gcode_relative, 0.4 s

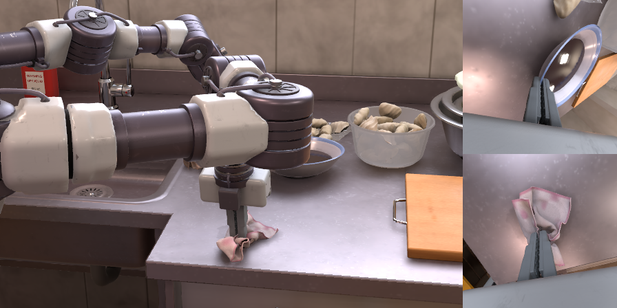R 535 -52 2, 12 10 -99, 64 -77 0, 3. L 764 176 34, 29 -49 -82, 42 -71 57, 2. Camera -139 -1018 627, 53 77 -37, 82 -57 -2

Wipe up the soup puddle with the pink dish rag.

T1 G91 G1 X-19.8 Y28.4 Z-1.8 A0.0 B0.0 C0.0 S0.0
T2 G91 G1 X0.0 Y0.0 Z0.0 A0.0 B0.0 C0.0 S0.0
